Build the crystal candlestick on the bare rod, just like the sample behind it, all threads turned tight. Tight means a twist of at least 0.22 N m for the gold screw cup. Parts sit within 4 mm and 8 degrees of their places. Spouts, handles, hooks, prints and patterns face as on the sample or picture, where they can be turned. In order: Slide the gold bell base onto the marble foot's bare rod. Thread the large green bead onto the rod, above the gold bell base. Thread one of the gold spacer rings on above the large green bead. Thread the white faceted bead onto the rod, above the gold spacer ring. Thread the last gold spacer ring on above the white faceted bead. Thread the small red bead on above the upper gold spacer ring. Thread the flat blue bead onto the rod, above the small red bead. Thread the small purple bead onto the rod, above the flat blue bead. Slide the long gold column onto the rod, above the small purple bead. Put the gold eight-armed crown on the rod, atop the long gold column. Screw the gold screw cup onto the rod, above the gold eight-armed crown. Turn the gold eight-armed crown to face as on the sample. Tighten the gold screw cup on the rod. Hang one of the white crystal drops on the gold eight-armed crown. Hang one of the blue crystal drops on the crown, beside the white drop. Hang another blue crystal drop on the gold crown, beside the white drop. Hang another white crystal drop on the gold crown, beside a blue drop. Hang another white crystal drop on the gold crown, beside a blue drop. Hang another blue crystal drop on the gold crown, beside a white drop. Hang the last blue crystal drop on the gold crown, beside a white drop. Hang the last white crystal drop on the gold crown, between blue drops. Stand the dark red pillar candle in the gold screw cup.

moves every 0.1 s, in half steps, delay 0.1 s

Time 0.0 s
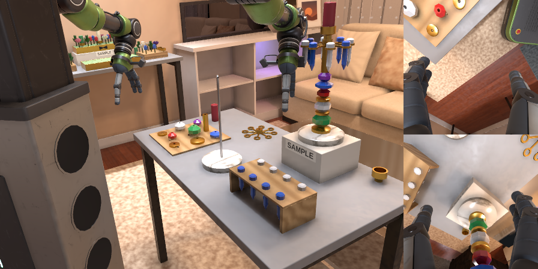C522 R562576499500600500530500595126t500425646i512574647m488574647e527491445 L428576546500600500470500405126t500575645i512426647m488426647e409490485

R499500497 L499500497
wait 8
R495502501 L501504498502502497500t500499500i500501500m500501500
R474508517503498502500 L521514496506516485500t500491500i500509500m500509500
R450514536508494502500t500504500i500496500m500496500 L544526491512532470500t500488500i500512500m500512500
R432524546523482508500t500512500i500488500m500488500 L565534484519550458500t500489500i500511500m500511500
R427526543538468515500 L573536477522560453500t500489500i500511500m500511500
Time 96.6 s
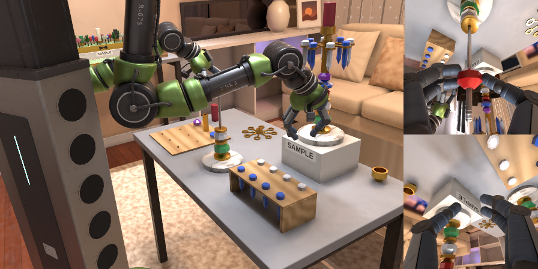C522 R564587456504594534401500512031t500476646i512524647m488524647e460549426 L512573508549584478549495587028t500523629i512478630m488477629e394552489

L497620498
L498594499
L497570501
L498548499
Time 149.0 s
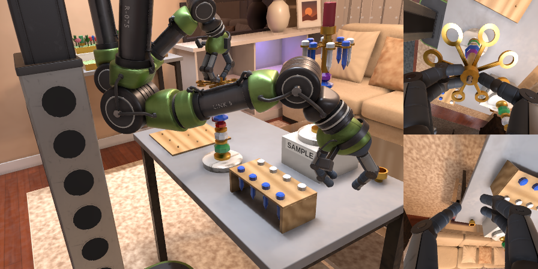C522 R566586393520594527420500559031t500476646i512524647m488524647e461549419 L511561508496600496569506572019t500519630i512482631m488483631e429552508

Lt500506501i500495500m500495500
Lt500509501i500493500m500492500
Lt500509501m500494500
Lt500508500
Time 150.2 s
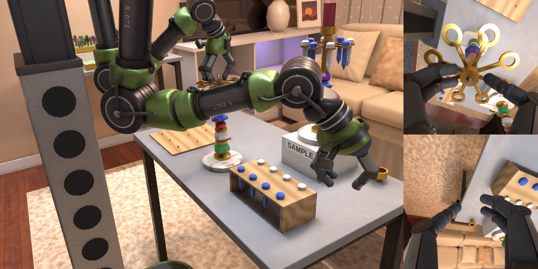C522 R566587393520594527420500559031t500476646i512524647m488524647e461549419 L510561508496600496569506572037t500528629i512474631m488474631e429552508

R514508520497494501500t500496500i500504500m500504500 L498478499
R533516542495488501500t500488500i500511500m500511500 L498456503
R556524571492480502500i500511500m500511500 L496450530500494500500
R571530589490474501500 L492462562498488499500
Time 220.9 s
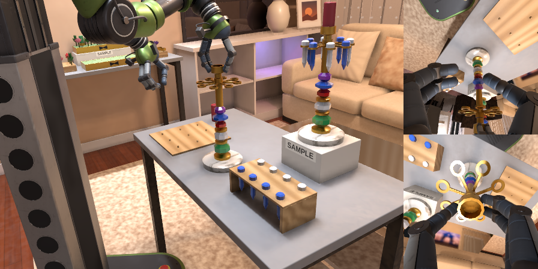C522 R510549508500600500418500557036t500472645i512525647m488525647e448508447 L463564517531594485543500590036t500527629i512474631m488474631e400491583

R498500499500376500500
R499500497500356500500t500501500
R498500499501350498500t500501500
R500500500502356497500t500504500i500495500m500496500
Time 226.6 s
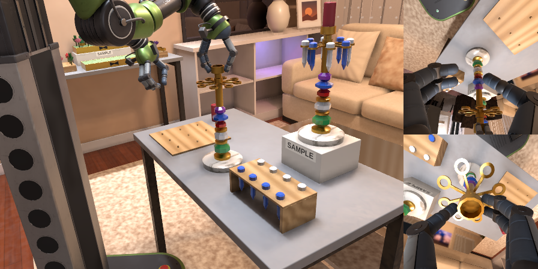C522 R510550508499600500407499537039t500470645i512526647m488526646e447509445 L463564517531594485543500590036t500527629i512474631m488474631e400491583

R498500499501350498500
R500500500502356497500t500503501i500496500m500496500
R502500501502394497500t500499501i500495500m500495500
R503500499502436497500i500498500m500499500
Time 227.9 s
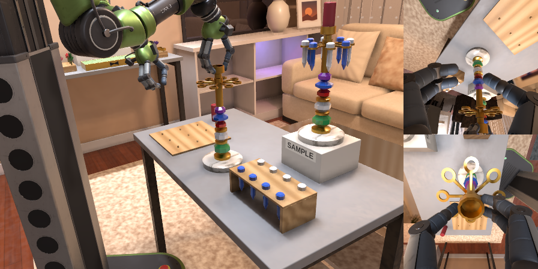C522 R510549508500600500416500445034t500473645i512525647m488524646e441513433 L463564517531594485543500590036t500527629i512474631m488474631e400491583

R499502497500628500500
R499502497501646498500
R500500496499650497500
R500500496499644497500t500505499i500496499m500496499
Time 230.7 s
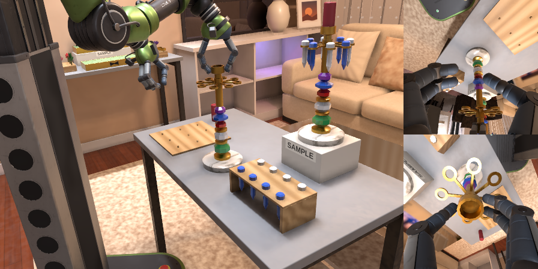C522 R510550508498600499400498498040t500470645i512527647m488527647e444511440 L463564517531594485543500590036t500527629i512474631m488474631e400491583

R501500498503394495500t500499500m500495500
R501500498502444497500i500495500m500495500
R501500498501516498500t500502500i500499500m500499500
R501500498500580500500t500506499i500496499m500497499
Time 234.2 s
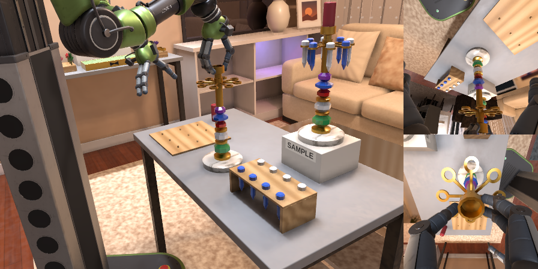C522 R510550508500600500418500443034t500474645i512525647m488524646e441513433 L463564517531594485543500590126t500600629i512399630m488400630e400491583

R500500496500590500500 L534550513499500497500t500487509i500513508m500513508
R499500497500624500500 L553576521498500496500t500489508i500510507m500511507
R499500497501642498500 L563596527496502495500t500495502i500505503m500504502
R500500496499648497500 L572608527497502494500t500499501i500501500m500501500
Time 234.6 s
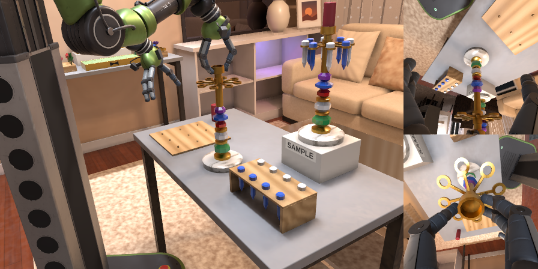C522 R510550508499600500403499476033t500473645i512525647m488523646e443512436 L468570519531594485543500590126t500589637i512412637m488412638e390493574

R500500496499644497500t500506499i500494498m500495499 L577616526497502494500t500499501i500501501m500501501
R499500497499610497500t500503500i500498500m500498500 L580622518497502494500m500501501
R501500498499564497500t500499500i500501500m500501500 L580626509495502493500i500501501
R501500498498490499500t500498500i500502500m500502500 L576626493495502493500
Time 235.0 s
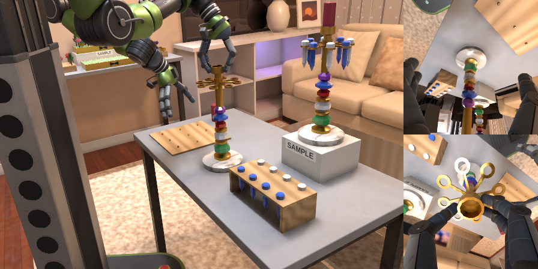C522 R510550508500600501413499549034t500473645i512524647m488524647e447509446 L479588523533593482544501590126t500587638i512413639m488414639e382500549

R499500497500426500500t500497500i500504500m500503500 L570626478495500493500
R498502499500380500500 L569624461495500493500
R497502498500358500500t500499500 L567620451497500494500
R498500499501350498500i500502500m500503500 L567608448497502494500
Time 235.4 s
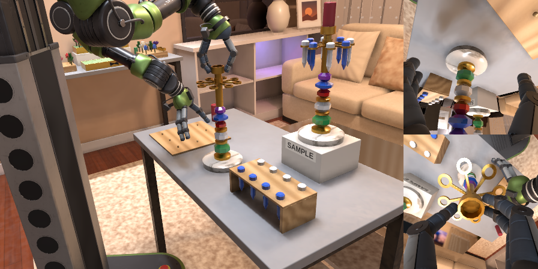C522 R510550508499600500405499530040t500470645i512528647m488527647e446510443 L491607521537591479545502589126t500587639i512415640m488414639e396508539

R500500500502354497500t500503500i500495499m500496499 L563594451
R503500499502388497500t500499500i500494499m500494499 L555572460
R501498498502436497500m500495500 L544554468
R498500499502510497500t500500501i500499500m500499500 L531538478
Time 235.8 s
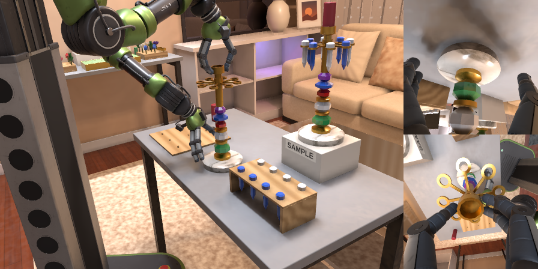C522 R510550508499600499411499455037t500471645i512526647m488525646e442512435 L502623513539589478546502589126t500587639i512415640m488414639e415514533

R499500497501576498500t500504499i500498499m500498499 L522526485500500500500
R498502499500622500500t500508499i500495499m500496499 L514516492
R500500500500644500500t500508498m500495499 Lt500495503i500503502m500503502
R500500500499650497500t500506499i500497499m500497499 Lt500487507i500511507m500511507
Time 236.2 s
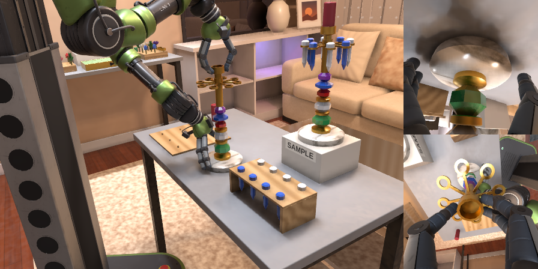C522 R510550508499600500403499475036t500471645i512524646m488524646e442512436 L506627510539589478546502589126t500587639i512415640m488414639e423515530

R500500500499646497500t500504499 Lt500487506i500512507m500512507
R500498500499612497500t500501500i500499500m500499500 Lt500488504i500512505m500512505
R501498498499566497500t500499500i500501500m500501500 Lt500492501i500512502m500512502
R500500500499492497500t500497500i500502500m500502500 Lt500497501i500502500m500502500
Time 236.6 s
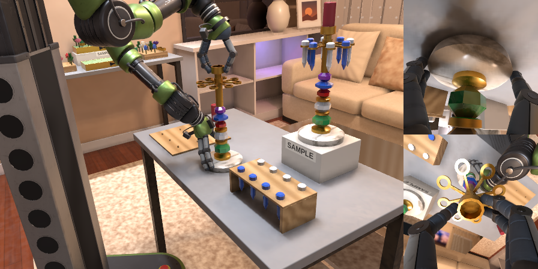C522 R510550508499600501413499548035t500472645i512524646m488524646e447509446 L507628510539589478546502589126t500575644i512426646m488425646e424515530

R498500499498426499500t500497500i500502500m500502500 Lt500493503i500499501m500500501
R498500499500378500500t500498500 Lt500489504i500502502m500503502
R498500496500356500500t500501500m500501500 Lt500488505i500506503m500506503
R498500496501350498500t500501500i500502500m500503500 Lt500490504
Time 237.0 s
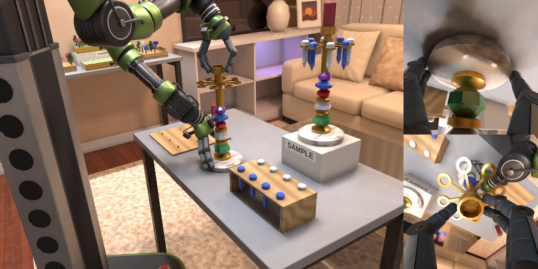C522 R510550508499600500404499529040t500469645i512527646m488526646e446510443 L507628510539589477545502589126t500573645i512425646m488425646e423515530

R499500497502356497500t500503500i500497500m500497500 Lt500488503i500509504m500509504
R501500498502390497500t500504500i500495500m500495500 Li500509503
R503500499502438497500t500499500i500495500m500495500
R501500498502510497500t500499500i500499500m500499500
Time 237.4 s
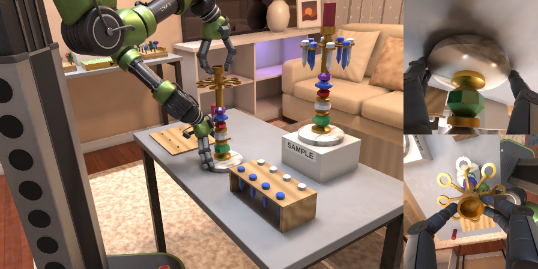C522 R510550508499600499411499455037t500471645i512526647m488525646e442512435 L507628510539589477545503589126t500572645i512426647m488426646e423515530

R501502498501574498500t500503499i500497499m500499499
R499502497500620500500t500507499i500494499m500496499
R500500500500644500500t500509498i500493498m500494498
R500500500499652497500t500507499i500495499m500495499
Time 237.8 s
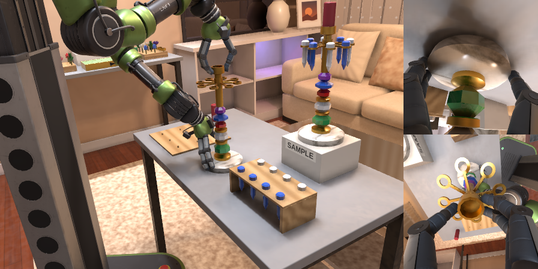C522 R510550508499600500403499474036t500472645i512526647m488525646e442512436 L507628510539589477545503589126t500572645i512426646m488426647e423515530

R500500500499648497500t500505499m500496499
R500498500498614496500t500502500i500499500m500499500
R498498499499566497500t500499500i500501500m500501500
R498500499499492497500t500498500i500502500m500503500
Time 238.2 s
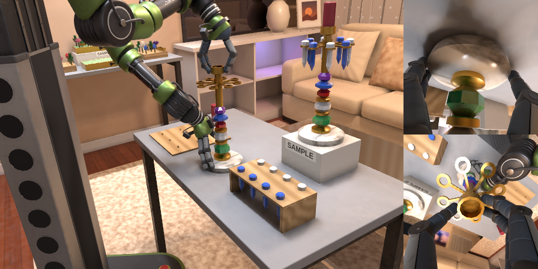C522 R511550508499600501412499548035t500472645i512525647m488524646e447509445 L507628510539589477546503589126t500572645i512426646m488426646e423515530

R497500498498426499500t500498500i500503500
R498500496500380500500m500503500
R498500496500358500500
R499500497501350498500i500502500m500502500
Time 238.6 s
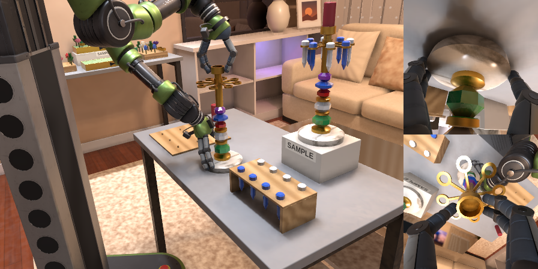C522 R510550508499600500404499529040t500470645i512528647m488527646e446510443 L507628510539589477546503589126t500571645i512426646m488426646e423515530

R500500500502354497500t500503500i500496500m500497500
R503500499502390497500t500505500i500495500m500496500
R503500499502432497500
Rt500499500i500499499m500496500
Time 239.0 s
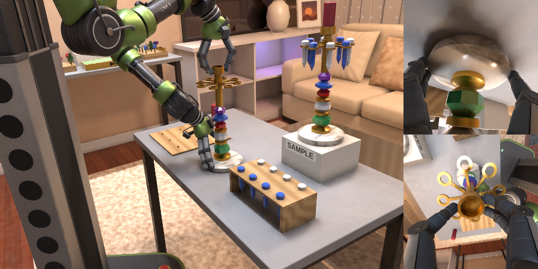C522 R510550508499600499411499455037t500472645i512527647m488526646e442512435 L507628510539589477546503589126t500571645i512426646m488426646e423515530

Rt500501500i500495499m500498500
Rt500505498i500493498m500496499
Rt500509498i500491498m500494499
Rm500494498
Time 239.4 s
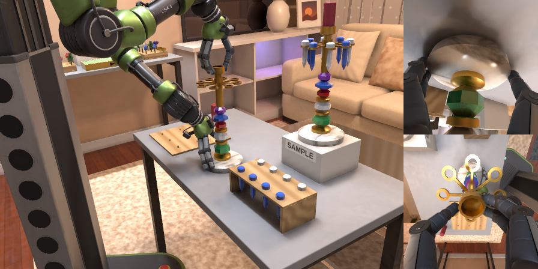C522 R510550508500600500418500443035t500474645i512528647m488525647e441513433 L507628510539589477545503589126t500571645i512426646m488426646e423515530

Ri500491498
R499500497500506500500t500508498i500489497m500492498 Lt500487503i500512504m500511503
R499502497500542500500t500516494i500482495m500486496 Lt500476505i500521506m500519506
R499502497500588500500t500526488i500474491m500478492 Lt500464504i500530506m500529506
R500502496498626499500 Lt500463504i500530506
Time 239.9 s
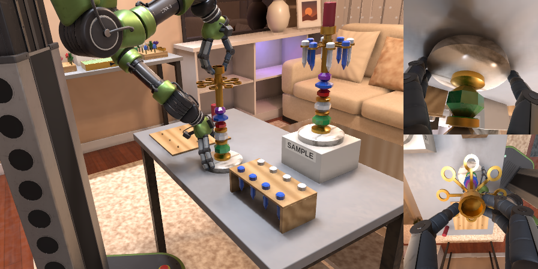C522 R510550508499600500413500451032t500476644i512527647m488524646e441513434 L507628510539589477545503589126t500571645i512426647m488426647e423515530

R499500497498646499500t500522491i500478493m500482494 Li500531506m500529506
R499500497499652497500t500518494i500481494m500486496
R499500497499648497500t500516495i500483496m500488497
R498500496499614497500t500507499i500494499m500495499
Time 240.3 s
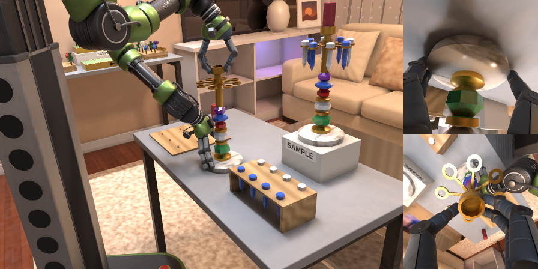C522 R511550508499600501403499524031t500476644i512526647m488522646e445511441 L507628510539589477546503589126t500570645i512426646m488426647e423515530

R497500498499566497500t500500499i500501500m500501500
R496500500498492499500t500499500i500503500m500502500
R496500500497426501500t500498499i500504500m500504500
R497500498499378502500
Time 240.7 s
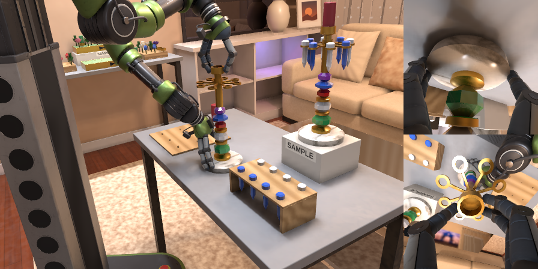C522 R511550508500600500414500552036t500473645i512528647m488524646e448508447 L507628510539589477546503589126t500569645i512426646m488426647e423515530

R498502496500356500500i500501500
R498500496501350498500t500501500
R498500499502354497500t500498502i500496500m500497501
R500498500503390495500i500494500m500496501
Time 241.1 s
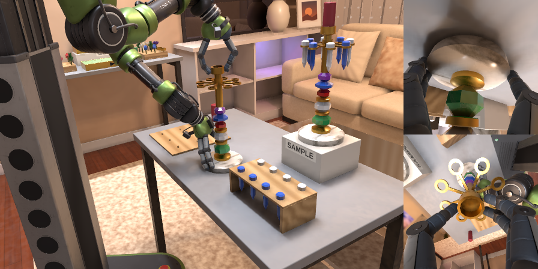C522 R510550508498600499402498480039t500472644i512530647m488526646e443511438 L507628510539589477546503589126t500570645i512426647m488426647e423515530

R502500501502438497500m500496500
R501500498502510497500t500502499i500498499m500498499
R501502498500574500500t500512497i500491497m500492497
R501502498500620500500t500522493i500483495m500484495
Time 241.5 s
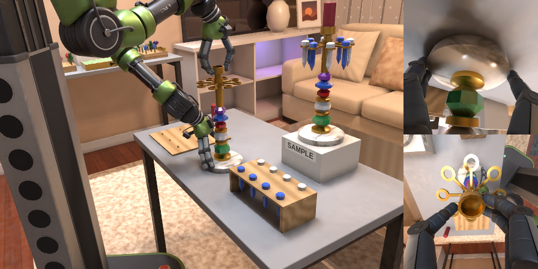C522 R510550508500600500412500453038t500471645i512527647m488524647e441513434 L507628510539589477545503589126t500570645i512426647m488426647e423515530

R500500500501644498500t500528488i500477492m500477491
R501500498499652497500t500524490i500480493m500481493
R500498500499650497500t500520493i500483495m500484495
R498498499498614496500t500508498i500494498m500494498
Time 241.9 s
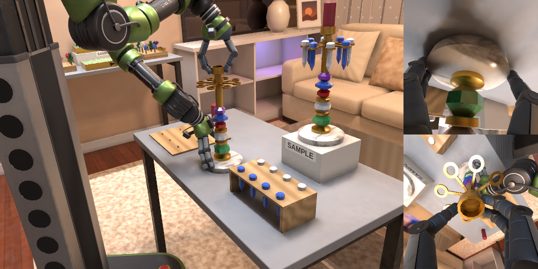C522 R511550508499600501403498523032t500474644i512525646m488521646e444511441 L507628510539589477546503589126t500569645i512426646m488426647e423515530

Rt500499500i500501500m500501500
R497498501499494497500t500498500i500502500m500503500
R498500499500432500500t500498500i500503500m500504500
R498500499500408500500
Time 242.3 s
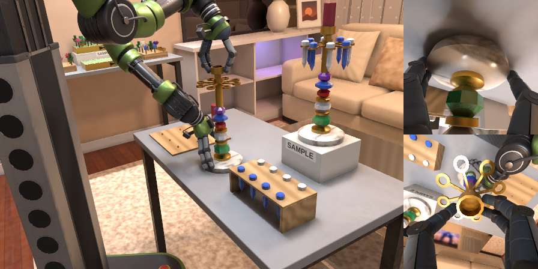C522 R511550508500600500414500551037t500471645i512527646m488523646e448508447 L507628510539589477546503589126t500569645i512426646m488426647e423515530

R498500496498416499500
R499500497499432497500m500503500
R499500497501442498500m500504500
R498502499501446498500
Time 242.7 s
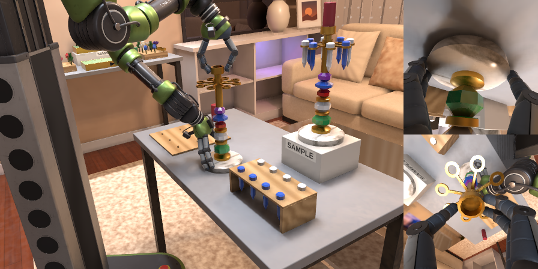C522 R511550508500600500400500509040t500471645i512529646m488526646e444511441 L507628510539589477546503589126t500569645i512426646m488426647e423515530

R498502499501446498500
R498502499500422500500
R498502499500400500500t500502501i500497501m500498501
R500500500502410501500t500503501i500496501m500496501
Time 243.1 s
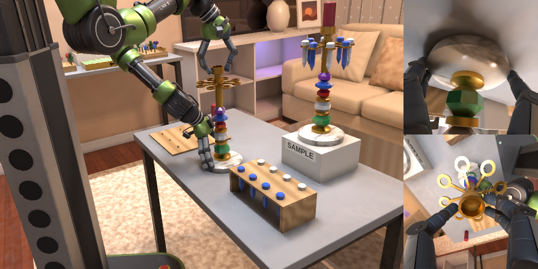C522 R510550508500600499403500474041t500471645i512529646m488529646e442512437 L507628510539589477546503589126t500569645i512426646m488426647e423515530

R501500498503440499500t500503501i500501500
Rt500504500i500501499m500495500 Li500532506
R500500500501488498500t500505500m500498500
R498502499t500507498i500491498m500494498
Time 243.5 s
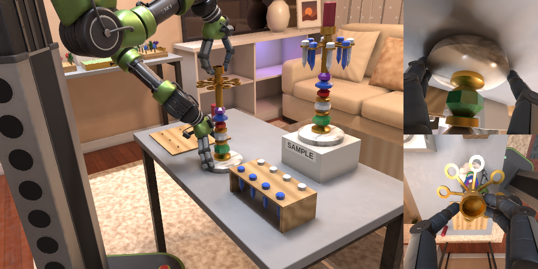C522 R511550508500600500417500444037t500474645i512530647m488526647e442513434 L507628510539589477546503589126t500569645i512426646m488426647e423515530

Rt500517494i500482496m500485495
Rt500526488i500474493m500476492
Rt500522490i500478494m500480493
R499500497500502500500t500518493i500482495m500484495
R499500497500514500500t500520491i500480494m500482494
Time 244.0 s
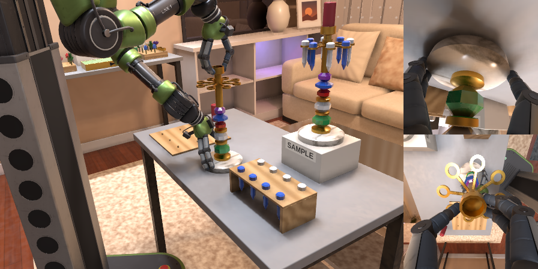C522 R510550508500600500418500443032t500477644i512528646m488524646e441513433 L507628510539589477546503589126t500569645i512426646m488426647e423515530

R499500497500530500500t500520492
R499500497501542498500
R499500497501548498500t500523490i500478493m500480493
R498500499501552498500t500526488i500476492m500477492
